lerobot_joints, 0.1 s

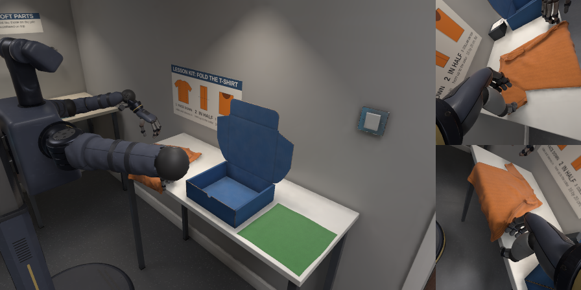R joints 99 65 -123 129 55 -36 34, 419 -185 843, -2 -2 -100, 71 71 -2, 37, tips 15 21 124, 21 72 126, 4 72 125, -13 73 121, -28 75 109. L joints 65 46 -61 95 85 -65 -18, 570 154 916, 0 -2 -100, -50 86 -2, 39, tips 15 -20 124, 21 -74 126, 4 -74 125, -12 -75 122, -28 -77 109. Torso joints 648. Base. Camera -173 -1077 1549, 64 63 -44, 71 -71 1
{"right_j1.pos": 98.5, "right_j2.pos": 65.3, "right_j3.pos": -123.3, "right_j4.pos": 129.4, "right_j5.pos": 55.2, "right_j6.pos": -36.2, "right_j7.pos": 34.1, "right_grip.pos": 38, "right_thumb_x.pos": 14.8, "right_thumb_y.pos": 20.7, "right_thumb_z.pos": 124.1, "right_index_x.pos": 21.2, "right_index_y.pos": 72.5, "right_index_z.pos": 125.6, "right_middle_x.pos": 4.0, "right_middle_y.pos": 72.2, "right_middle_z.pos": 125.2, "right_ring_x.pos": -12.8, "right_ring_y.pos": 73.4, "right_ring_z.pos": 121.5, "right_little_x.pos": -28.0, "right_little_y.pos": 75.0, "right_little_z.pos": 109.5, "left_j1.pos": 64.6, "left_j2.pos": 45.9, "left_j3.pos": -60.7, "left_j4.pos": 94.9, "left_j5.pos": 85.2, "left_j6.pos": -65.1, "left_j7.pos": -18.3, "left_grip.pos": 41, "left_thumb_x.pos": 14.6, "left_thumb_y.pos": -19.8, "left_thumb_z.pos": 124.3, "left_index_x.pos": 21.5, "left_index_y.pos": -73.6, "left_index_z.pos": 125.6, "left_middle_x.pos": 3.9, "left_middle_y.pos": -74.0, "left_middle_z.pos": 125.3, "left_ring_x.pos": -12.5, "left_ring_y.pos": -74.9, "left_ring_z.pos": 121.9, "left_little_x.pos": -27.8, "left_little_y.pos": -76.8, "left_little_z.pos": 109.4, "t1.pos": 648.1, "forward.pos": 0.0, "left.pos": 0.0, "turn_left.pos": 0.0}

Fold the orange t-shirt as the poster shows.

{"right_j1.pos": 98.4, "right_j2.pos": 65.3, "right_j3.pos": -123.2, "right_j4.pos": 129.4, "right_j5.pos": 54.8, "right_j6.pos": -35.9, "right_j7.pos": 34.0, "right_grip.pos": 38, "right_thumb_x.pos": 15.5, "right_thumb_y.pos": 20.7, "right_thumb_z.pos": 124.0, "right_index_x.pos": 21.2, "right_index_y.pos": 72.4, "right_index_z.pos": 125.6, "right_middle_x.pos": 4.0, "right_middle_y.pos": 72.7, "right_middle_z.pos": 125.2, "right_ring_x.pos": -12.7, "right_ring_y.pos": 72.7, "right_ring_z.pos": 121.4, "right_little_x.pos": -27.9, "right_little_y.pos": 74.8, "right_little_z.pos": 109.5, "left_j1.pos": 66.4, "left_j2.pos": 44.4, "left_j3.pos": -61.4, "left_j4.pos": 89.6, "left_j5.pos": 88.2, "left_j6.pos": -64.9, "left_j7.pos": -24.5, "left_grip.pos": 41, "left_thumb_x.pos": 14.8, "left_thumb_y.pos": -19.8, "left_thumb_z.pos": 124.3, "left_index_x.pos": 21.4, "left_index_y.pos": -73.7, "left_index_z.pos": 125.6, "left_middle_x.pos": 3.8, "left_middle_y.pos": -73.3, "left_middle_z.pos": 125.1, "left_ring_x.pos": -12.4, "left_ring_y.pos": -75.0, "left_ring_z.pos": 121.9, "left_little_x.pos": -27.7, "left_little_y.pos": -76.4, "left_little_z.pos": 109.4, "t1.pos": 645.8, "forward.pos": -0.2, "left.pos": 0.0, "turn_left.pos": 0.0}
